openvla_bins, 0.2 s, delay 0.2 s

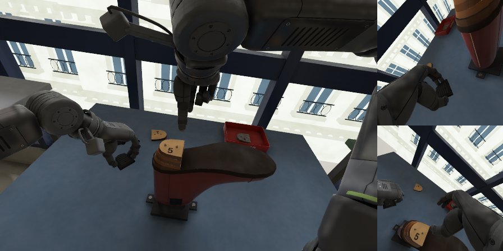R -9 -23 369, -11 78 61, 10 -60 79, 54, tips 15 12 124, 24 82 126, 6 81 125, -10 40 66, -21 39 59. L -186 93 501, -11 78 62, -67 40 -63, 38, tips 15 -19 124, 24 -73 125, 6 -71 125, -10 -42 57, -22 -42 51. Base. Camera 483, 11 -78 -62

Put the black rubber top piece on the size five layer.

143 106 154 128 128 128 145 128 128 128 128 128 128 128 128 128 128 128 128 128 128 128 137 104 104 130 114 117 61 128 128 128 128 128 128 128 128 128 128 128 128 128 128 128 128 128 128
